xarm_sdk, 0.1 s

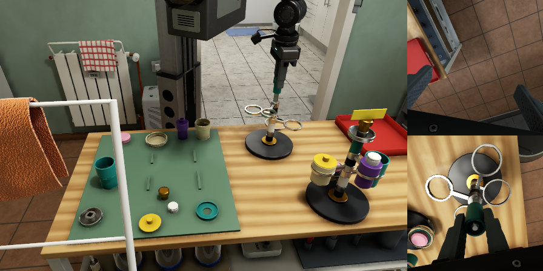R 428 -252 252, -1 0 -100, -55 83 0, 24. L 562 264 393, 0 0 -100, 0 100 0, 110. Base. Camera 636 -1102 647, -40 71 -58, 87 49 0
right.set_servo_cartesian([427.9, -252.3, 252.2, 179.7, -0.3, -146.4])
right.set_gripper_position(182)
left.set_servo_cartesian([562.0, 263.6, 392.9, 180.0, 0.0, -180.0])
left.set_gripper_position(850)
base.move(0.0, 0.0, 0.0)

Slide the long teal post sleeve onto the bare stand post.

right.set_servo_cartesian([428.0, -252.3, 230.6, 179.7, -0.2, -146.4])
right.set_gripper_position(0)
left.set_servo_cartesian([562.5, 263.9, 392.6, 180.0, -0.1, -179.9])
